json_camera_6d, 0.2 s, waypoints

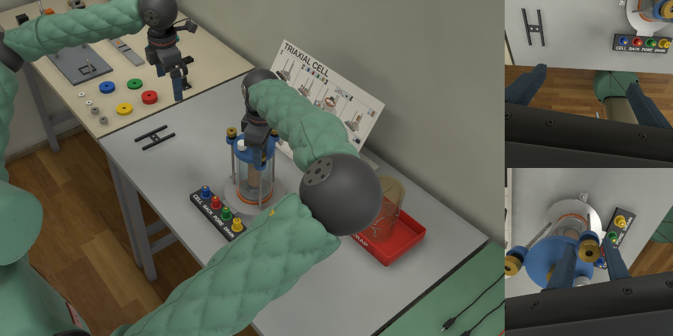R 21 -32 1337, 1 71 70, -33 66 -67, 37. L -214 -218 1365, 1 71 71, 47 62 -63, 110. Base. Camera 1151, -1 -71 -71
{"right": {"position": [0.021, -0.032, 1.337], "rotation": [0.943, 0.230, -0.240, -0.333, 0.664, -0.669], "gripper": 0.037}, "left": {"position": [-0.214, -0.218, 1.365], "rotation": [0.883, -0.336, 0.328, 0.470, 0.620, -0.629], "gripper": 0.110}, "base": [0.000, 0.000, 0.000]}

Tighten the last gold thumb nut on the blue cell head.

{"right": {"position": [0.021, -0.032, 1.338], "rotation": [0.992, -0.092, 0.082, 0.123, 0.697, -0.707], "gripper": 0.037}, "left": {"position": [-0.213, -0.217, 1.365], "rotation": [0.883, -0.336, 0.328, 0.470, 0.620, -0.628], "gripper": 0.110}, "base": [0.000, 0.000, 0.000]}
